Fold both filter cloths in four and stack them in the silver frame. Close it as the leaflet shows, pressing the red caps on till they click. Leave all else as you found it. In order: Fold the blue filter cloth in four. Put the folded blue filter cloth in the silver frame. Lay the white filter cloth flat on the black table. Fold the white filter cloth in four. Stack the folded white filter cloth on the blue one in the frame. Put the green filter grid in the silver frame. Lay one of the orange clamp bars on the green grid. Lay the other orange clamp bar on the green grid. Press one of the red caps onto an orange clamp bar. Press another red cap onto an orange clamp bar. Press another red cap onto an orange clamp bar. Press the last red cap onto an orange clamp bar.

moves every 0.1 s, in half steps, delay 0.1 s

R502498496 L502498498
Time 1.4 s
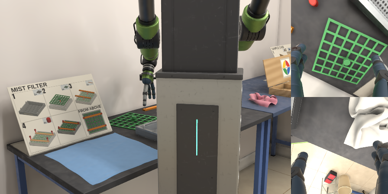C514 R595602674500600500526500596126t500425646i512574647m488574647e603518608 L499610693500600500474500404126t500575645i512426647m488426647e500525628

E508498
E529493
E560486
L500496496 E593478
E621471
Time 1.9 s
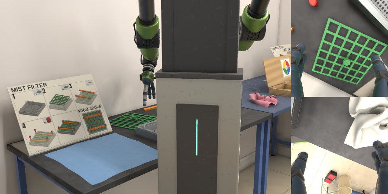C514 R595602673500600500526500596126t500425646i512574647m488574647e603518608 L499610693500600500474500404126t500575645i512426647m488426647e501525629

E640466
E650464
E649465
E637468
R500498497 E614473
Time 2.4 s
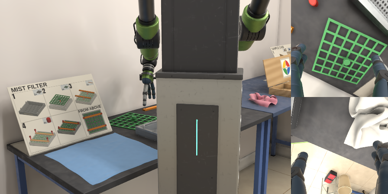C514 R595602673500600500526500596126t500425646i512574647m488574647e603518608 L499610693500600500474500404126t500575645i512426647m488426647e500525628

E583480
E548488
hold
L501498497
hold
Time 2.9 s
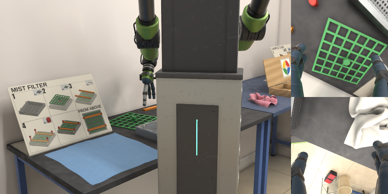C514 R595602674500600500526500596126t500425646i512574647m488574647e603518608 L499610693500600500474500404126t500575645i512426647m488426647e500525628

hold
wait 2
R481512501516478509500t500505500i500495500m500495500 L521510494509522486500t500495500i500505500m500505500
R461528504530454516500t500512500i500488500m500488500 L543522490518544474500t500488500i500512500m500512500
R447536501538436522500 L557522482521560466500t500488500i500512500m500512500
R444530498538432522500t500511499i500490499m500490499 L556510479523566465500t500489500i500511500m500511500
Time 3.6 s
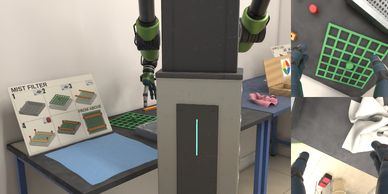C514 R592604675495600507515494599120t500430646i512568647m488568647e602521605 L502612693508600504463506407121t500570646i512432647m488432647e501528625

R443524492538430520500t500511499i500489499m500489499 L554502473522568468500t500489500i500511500m500511500
R446520487536428516500t500511500i500489500m500489500 L550500468522568472500t500489500i500511500m500511500
R449518479535426512500t500512500i500488500m500488500 L546500463521568477500t500489500i500511500m500511500
R453514471532424511500t500513500i500487500m500487500 L542500458522568479500t500489500i500511500m500511500
R456510463529424508500t500512500i500488500m500488500 L536500454521570481500t500489500i500511500m500511500
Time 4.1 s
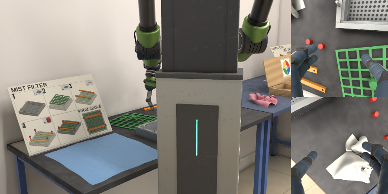C514 R579610674472592526465465587086t500448645i512551647m488551647e599530592 L515614687534594508427532440086t500552646i512449647m488449647e501536609

R458506458528424506500t500512500i500488500m500488500 L531498452520570484500t500489500i500511500m500511500
R465504453527424503500t500512500i500488500m500488500 L525498448519570488500t500489500i500512500m500512500
R469504448525422499500t500503500i500498500m500498500 L520500447521570492500t500489500i500512500m500512500
R477502445524422495500t500511498i500492499m500492499 L515500445522570496500t500494499i500505499m500505499
R482500441523422493500t500502500i500499500m500499500 L509500445521570498500i500503500m500503500
